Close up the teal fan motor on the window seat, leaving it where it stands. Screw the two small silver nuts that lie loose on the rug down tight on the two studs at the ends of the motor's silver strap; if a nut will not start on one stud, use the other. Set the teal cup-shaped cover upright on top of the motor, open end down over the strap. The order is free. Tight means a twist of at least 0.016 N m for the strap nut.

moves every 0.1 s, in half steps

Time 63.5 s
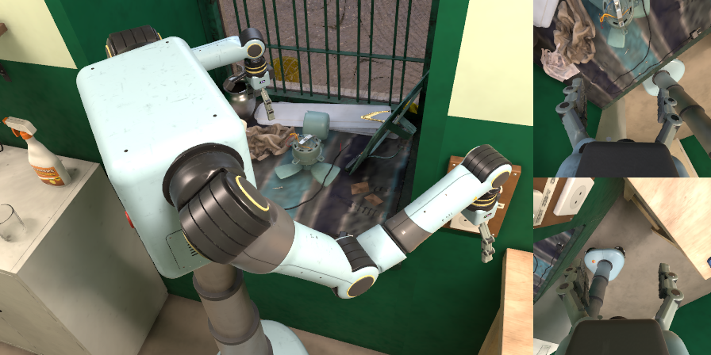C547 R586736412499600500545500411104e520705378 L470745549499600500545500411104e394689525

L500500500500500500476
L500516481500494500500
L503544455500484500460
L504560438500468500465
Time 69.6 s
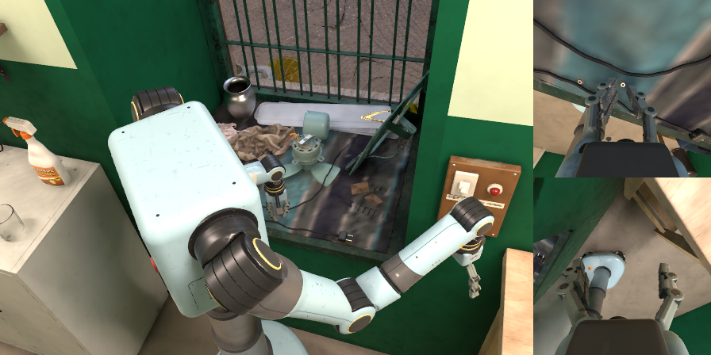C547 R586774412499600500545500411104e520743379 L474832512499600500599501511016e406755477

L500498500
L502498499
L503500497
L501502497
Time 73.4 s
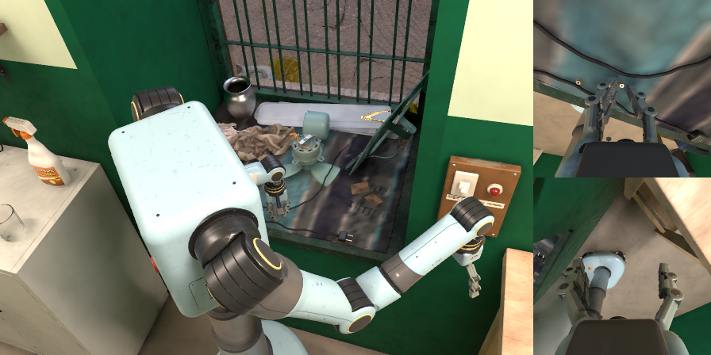C547 R586774412499600500545500411104e520743379 L474832512500600500599500512017e406755477

hold
hold
hold
hold
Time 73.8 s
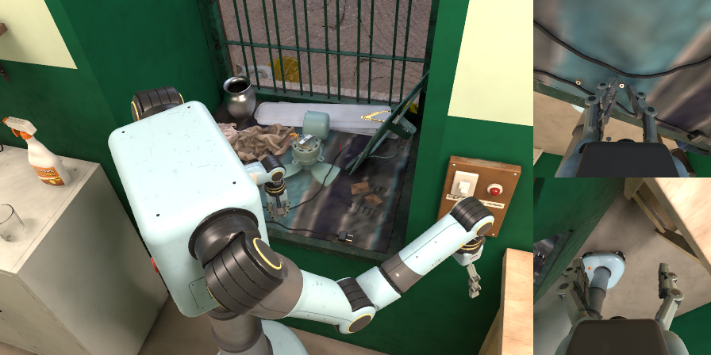C547 R587774412499600500545500411104e520743379 L474832512499600500599501512017e406755477

L500500500
L500498500
L499498498
hold
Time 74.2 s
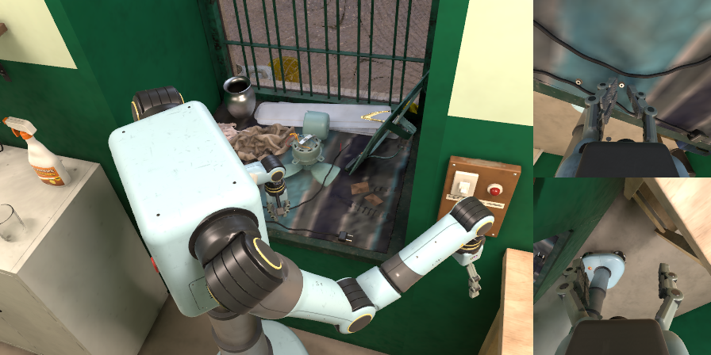C547 R587774412499600500545500411104e520743379 L474832512500600500599500512017e406755477

L499500498
L500502500
hold
L500502500
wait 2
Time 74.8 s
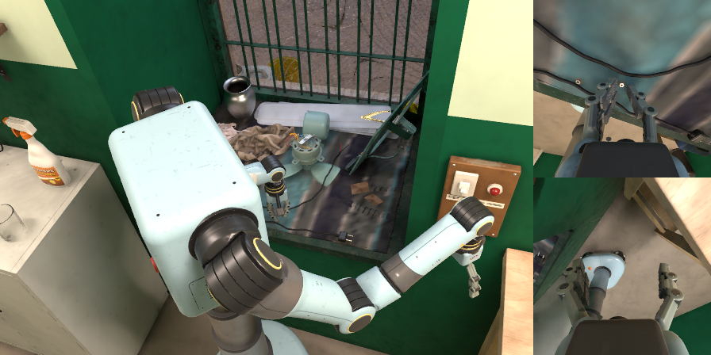C547 R587774412499600500545500411104e520743379 L474832512500600500599500512017e406755477

L498502501500500500491
hold
L500500500
hold
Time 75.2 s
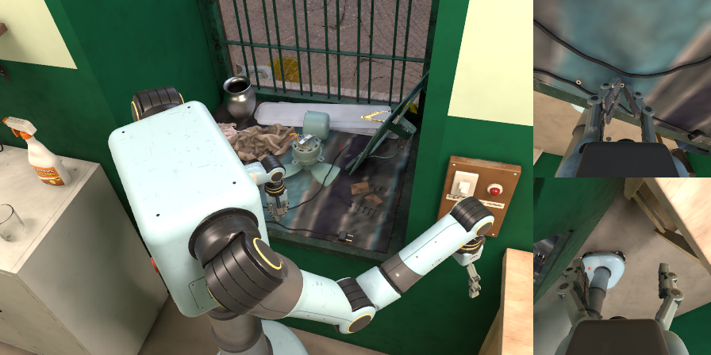C547 R587774412499600500545500411104e520743379 L474832512499600500599501512006e406755477

hold
hold
hold
hold
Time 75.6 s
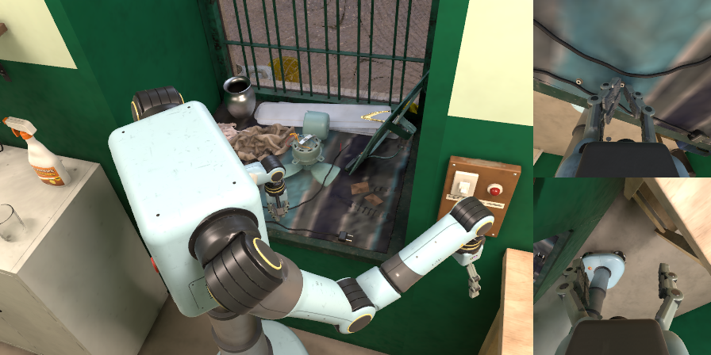C547 R587774412499600500545500411104e520743379 L474832512499600500599501512006e406755477

hold
hold
hold
hold
hold
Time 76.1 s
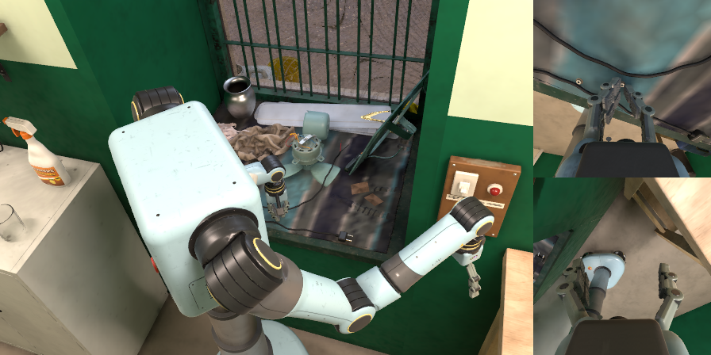C547 R587774412499600500545500411104e520743379 L474832512499600500599501512006e406755477

hold
hold
hold
hold
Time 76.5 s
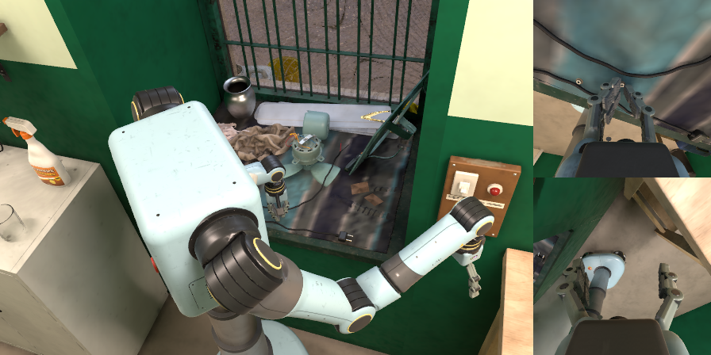C547 R587774412499600500545500411104e520743379 L474832512499600500599501512006e406755477

hold
hold
hold
L499500498
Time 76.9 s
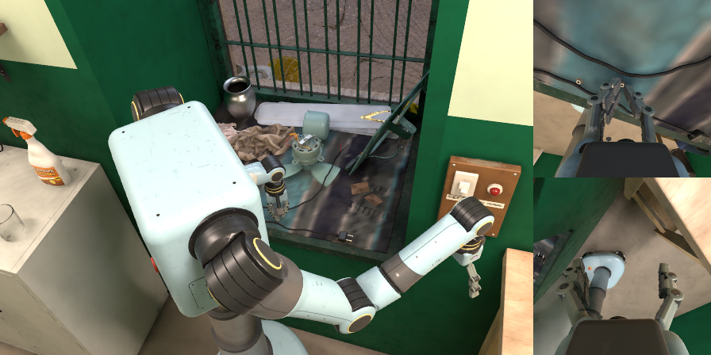C547 R587774412499600500545500411104e520743379 L474832512499600500599501512006e406755477

L499496498
L500482500
L500460500
L498458501
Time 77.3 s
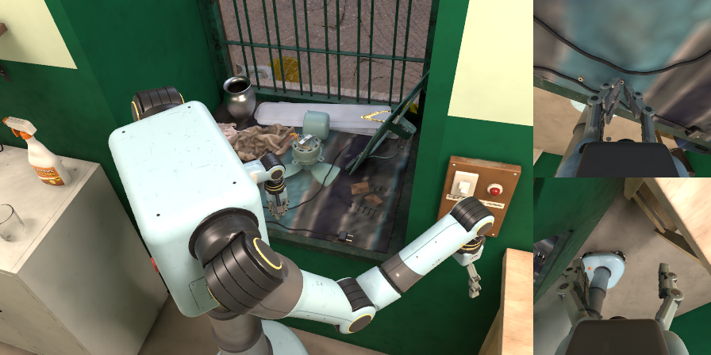C547 R587774412499600500545500411104e520743379 L474828512500600500599500512006e405755477

L497478499
hold
hold
hold
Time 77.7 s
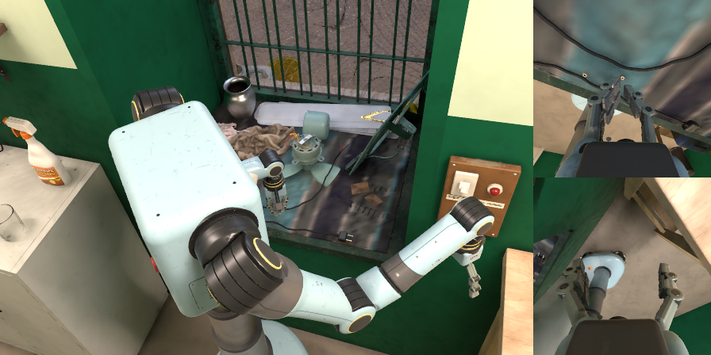C547 R587774412499600500545500411104e520743379 L474826512500600500599500512006e404754478

L500512500500500500508
L501526502
L501530502
L500526500
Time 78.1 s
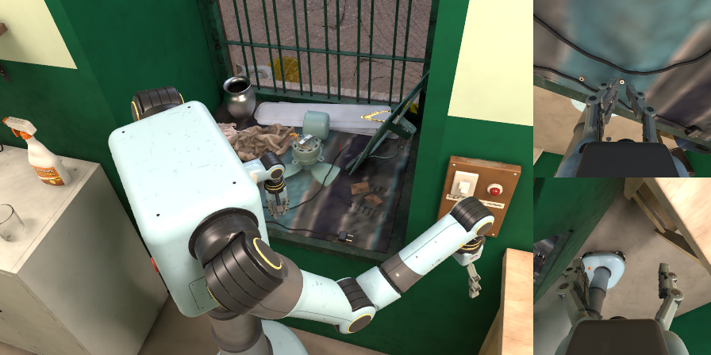C547 R587774412499600500545500411104e520743379 L474830512499600500599501512014e405755477

L499518498
L499512498
L500506500
hold
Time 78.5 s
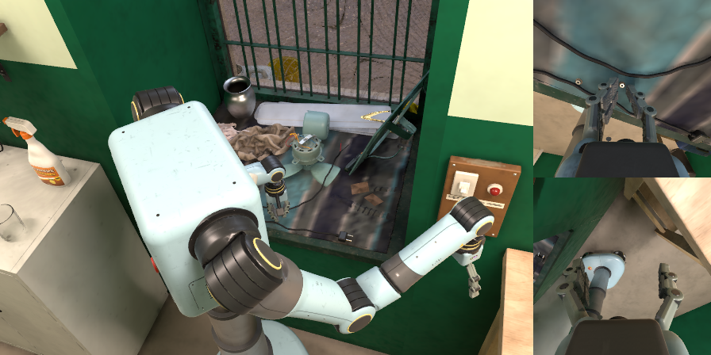C547 R587774412499600500545500411104e520743379 L474833512499600500599501512014e406755477

hold
L500502500499500498493
hold
L500500500500500500494
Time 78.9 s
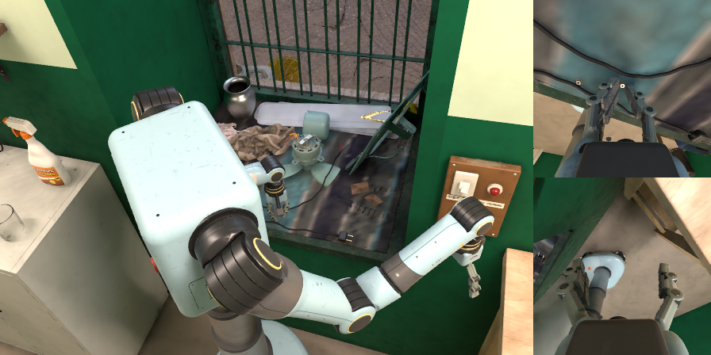C547 R586774412499600500545500411104e520743379 L474833512500600500599500512010e406755477

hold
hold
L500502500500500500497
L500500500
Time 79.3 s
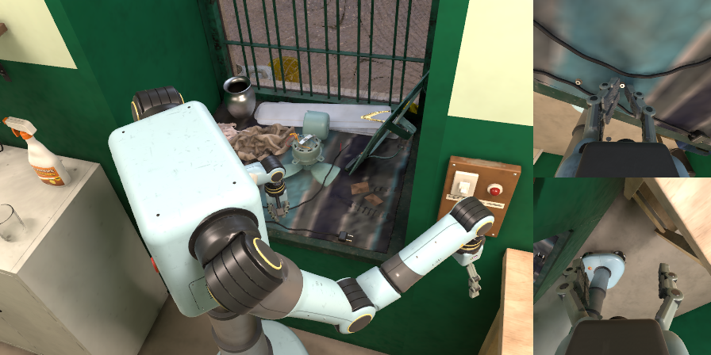C547 R587774412499600500545500411104e520743379 L474833512500600500599500512009e406755477

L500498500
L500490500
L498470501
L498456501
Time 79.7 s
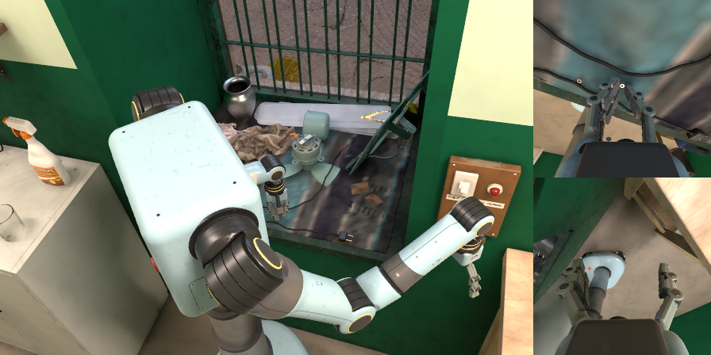C547 R587774412499600500545500411104e520743379 L474830512500600500599500512009e405755477

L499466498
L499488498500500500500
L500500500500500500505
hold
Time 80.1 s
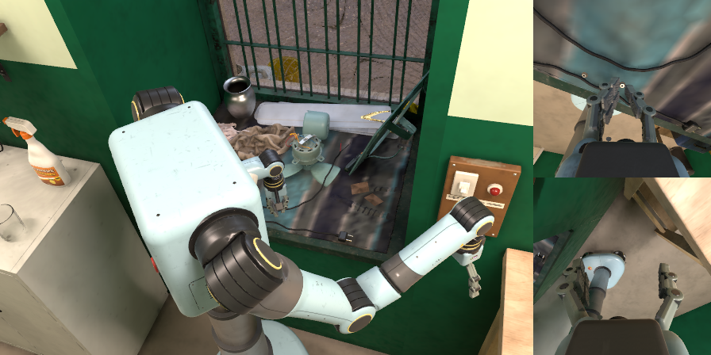C547 R587774412499600500545500411104e520743379 L474826512500600500599500512010e404754478

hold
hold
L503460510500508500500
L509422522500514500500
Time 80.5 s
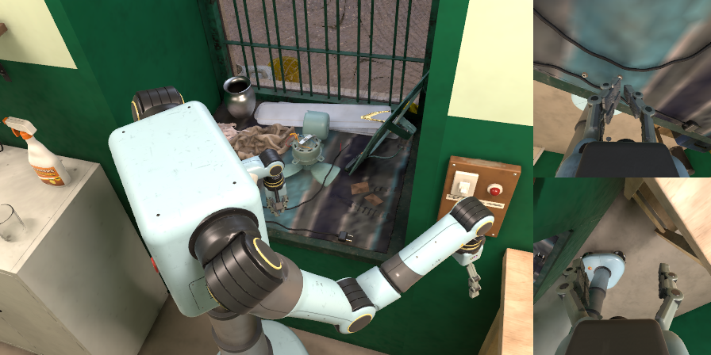C547 R587774412499600500545500411104e520743379 L474824512500600500599500510005e403754479

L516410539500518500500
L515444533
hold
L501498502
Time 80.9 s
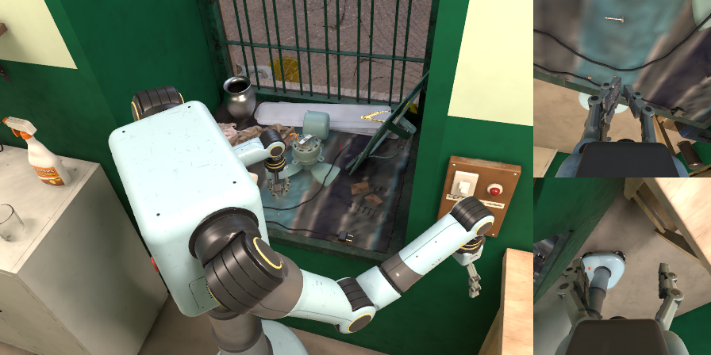C547 R587774412499600500545500411104e520743379 L477812518500600500600500502005e404752487

hold
hold
L499502498500500500509
L492520488500496500500
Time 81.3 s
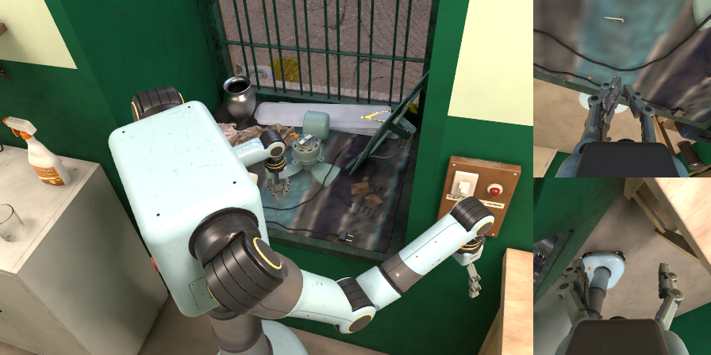C547 R587774412499600500545500411104e520743379 L477812518500600500600500503008e404752487

L483540478500492500500
L480554475500490500500
L485556479500490500500
L490560487500490500500
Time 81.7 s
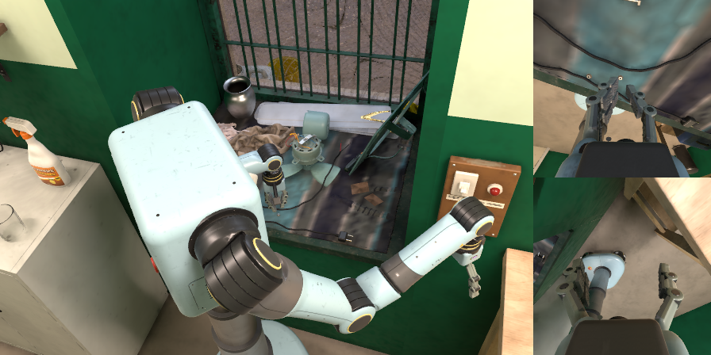C547 R587774412499600500545500411104e520743379 L473823513500600500600501510014e402754481

L494558494499492498500
L497544497499494498500
L499526498
L500514500
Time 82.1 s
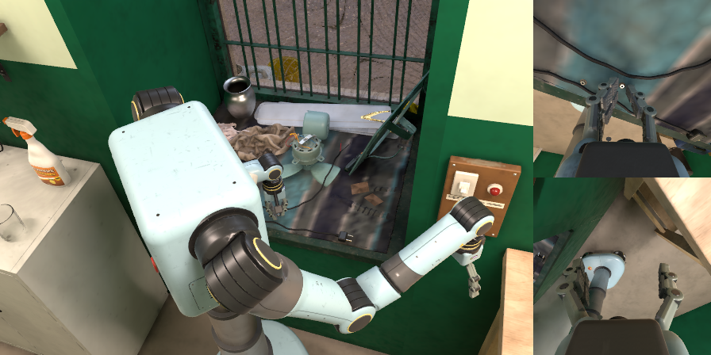C547 R587774412499600500545500411104e520743379 L473832513500600499599500513014e404754479

L500510500
hold
hold
L499500498
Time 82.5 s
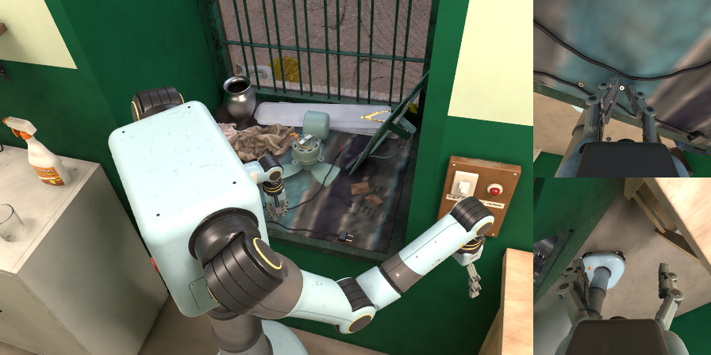C547 R587774412499600500545500411104e520743379 L473833513500600500599500513014e404754478

L500500494
L500500494
L499502496
hold
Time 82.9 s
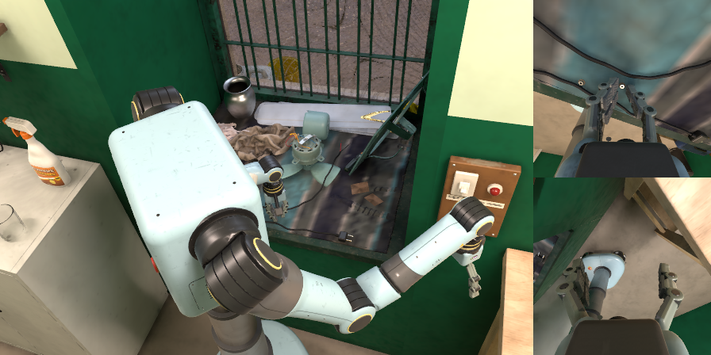C547 R587774412499600500545500411104e520743379 L473833512500600500599500513014e404755478

hold
L499500498
L499498498
hold
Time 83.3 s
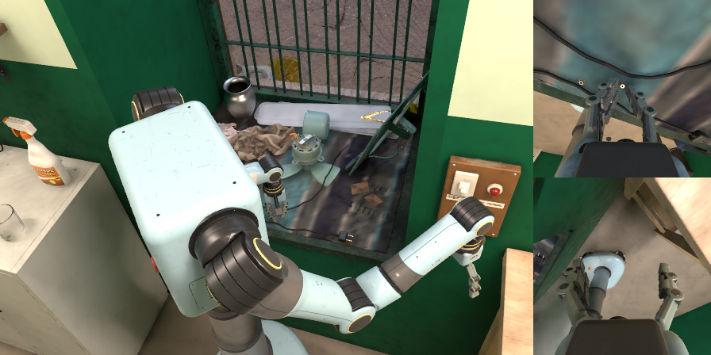C547 R587774412499600500545500411104e520743379 L473833512500600500599500513014e404755477

L501498497
L501500497
L500502500
L500502500
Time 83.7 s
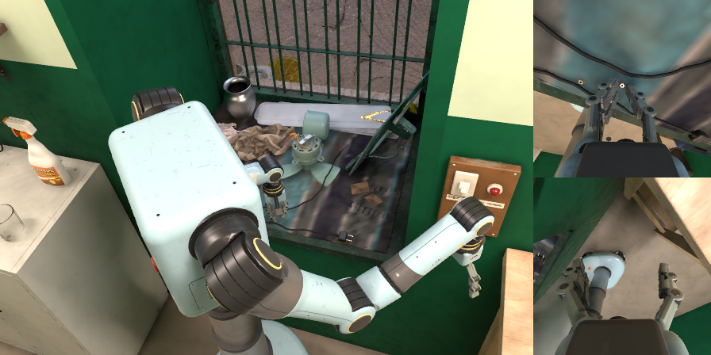C547 R587774412499600500545500411104e520743379 L473833512500600500599500513014e404755477

hold
hold
L500500500500500500494
hold
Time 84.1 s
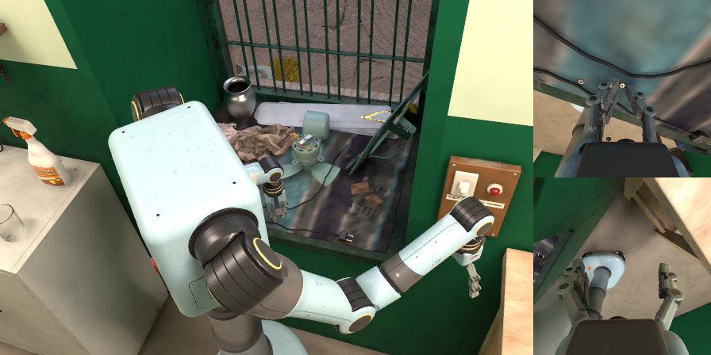C547 R587774412499600500545500411104e520743379 L473833512500600500599500513010e405755477

hold
hold
hold
hold
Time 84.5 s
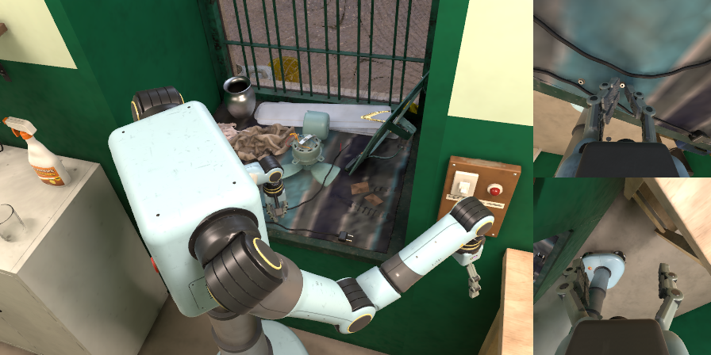C547 R587774412499600500545500411104e520743379 L473833512500600500599500513009e405755477

hold
L500496500
L500490500
L500484500
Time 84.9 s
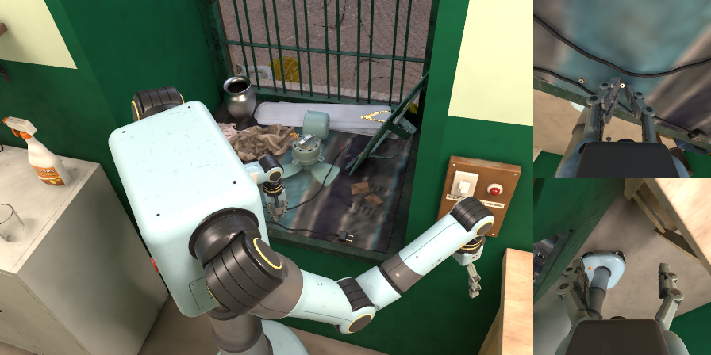C547 R587774412499600500545500411104e520743379 L473832512500600500599500513009e404755477

L500476500
L498468501
L498472501
L500486500
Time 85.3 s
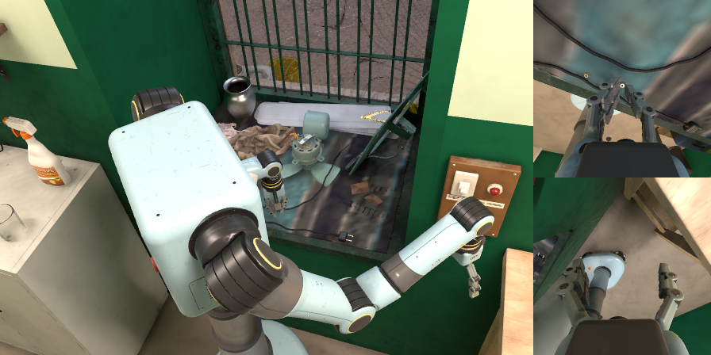C547 R587774412499600500545500411104e520743379 L473826512500600500599500513009e402754478

hold
hold
L505460511500508500500
L510422524500514500500
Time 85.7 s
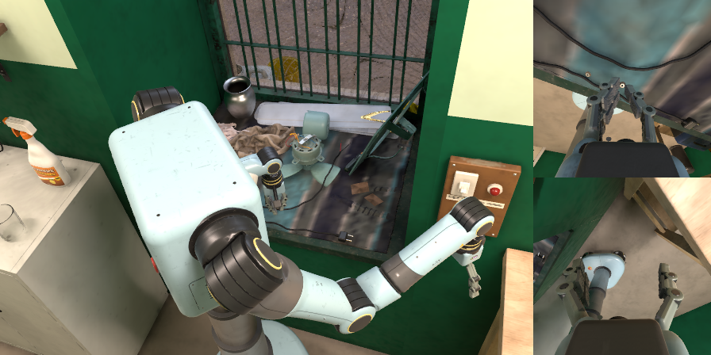C547 R587774412499600500545500411104e520743379 L474821513500600500600500510009e402754479

L519408540500518500500
L525418553500520500500
L529424560500520500500
L530426564500520500500
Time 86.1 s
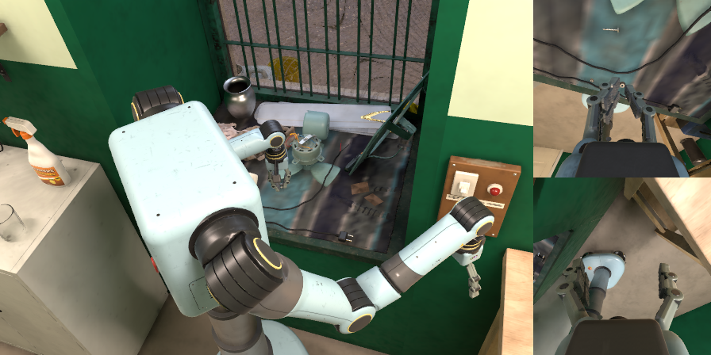C547 R587774412499600500545500411104e520743379 L479804524501600500600499496009e404751493

L529426566501520502500
L530430568501520502500
L530440575500520500500
L530456583500520500500
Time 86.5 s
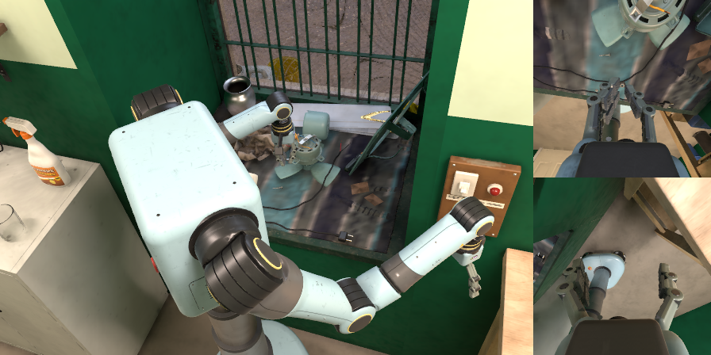C547 R587774412499600500545500411104e520743379 L485791539500600500598500482009e411745508

L530474591500520500500
L529492592502520499500
L523516574502514499500
L514534552502508499500
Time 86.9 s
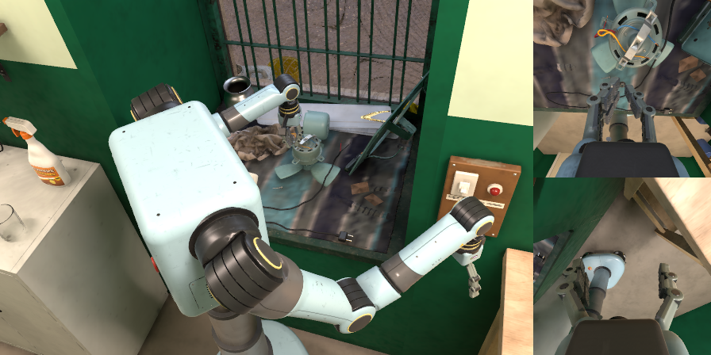C547 R587774412499600500545500411104e520743379 L491791556500600499595500470009e421741516

L510534532
L507524521
L503512510
hold
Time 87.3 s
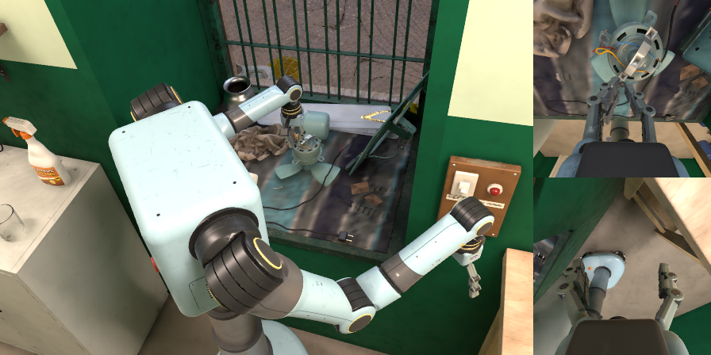C547 R587774412499600500545500411104e520743379 L492795560500600500595500469009e425740517

hold
hold
hold
L501512497
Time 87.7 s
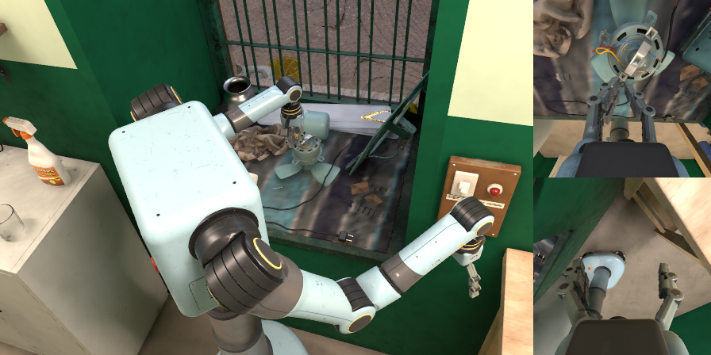C547 R587774412499600500545500411104e520743379 L492796560500600500595500469009e425741516

L501522497
L501524497
L502518499
L500512500
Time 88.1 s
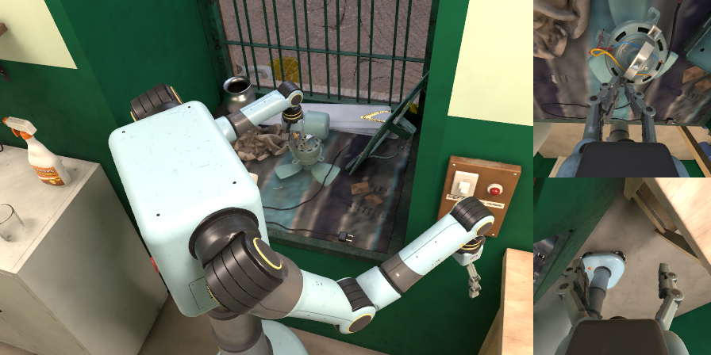C547 R587774412499600500545500411104e520743379 L492800560500600500595500469009e426742515

L501506502500502500500
L501502502500506500500
L500502500500508500500
L498502501500508500500
